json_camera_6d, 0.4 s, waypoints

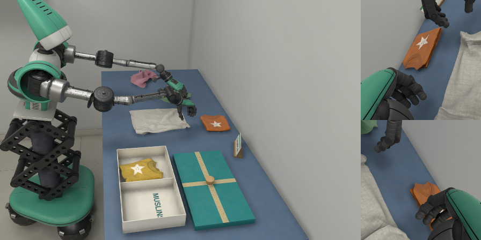R 30 -23 1789, 10 83 55, 70 -45 55, 38, tips 15 20 124, 21 73 125, 4 73 125, -12 73 122, -27 75 110. L -15 -122 1964, 11 83 55, -87 -18 46, 38, tips 16 -20 124, 21 -73 126, 4 -73 126, -12 -74 122, -27 -76 109. Base. Camera 990, 7 -85 -52
{"right": {"position": [0.030, -0.023, 1.789], "rotation": [-0.703, -0.326, 0.632, 0.703, -0.449, 0.551], "gripper": 0.038, "thumb": [0.015, 0.020, 0.124], "index": [0.021, 0.073, 0.125], "middle": [0.004, 0.073, 0.125], "ring": [-0.012, 0.073, 0.122], "little": [-0.027, 0.075, 0.110]}, "left": {"position": [-0.015, -0.122, 1.964], "rotation": [-0.481, 0.527, -0.701, -0.870, -0.184, 0.458], "gripper": 0.038, "thumb": [0.016, -0.020, 0.124], "index": [0.021, -0.073, 0.126], "middle": [0.004, -0.073, 0.126], "ring": [-0.012, -0.074, 0.122], "little": [-0.027, -0.076, 0.109]}, "base": [0.000, 0.000, 0.000]}

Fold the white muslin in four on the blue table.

{"right": {"position": [-0.092, -0.080, 1.705], "rotation": [-0.636, -0.410, 0.654, 0.768, -0.247, 0.591], "gripper": 0.038, "thumb": [0.015, 0.020, 0.125], "index": [0.021, 0.074, 0.126], "middle": [0.004, 0.074, 0.125], "ring": [-0.013, 0.073, 0.122], "little": [-0.027, 0.075, 0.110]}, "left": {"position": [-0.141, -0.200, 1.907], "rotation": [-0.337, 0.506, -0.794, -0.936, -0.273, 0.222], "gripper": 0.038, "thumb": [0.015, -0.020, 0.124], "index": [0.021, -0.073, 0.126], "middle": [0.004, -0.073, 0.125], "ring": [-0.013, -0.074, 0.121], "little": [-0.027, -0.076, 0.109]}, "base": [0.000, 0.000, 0.000]}
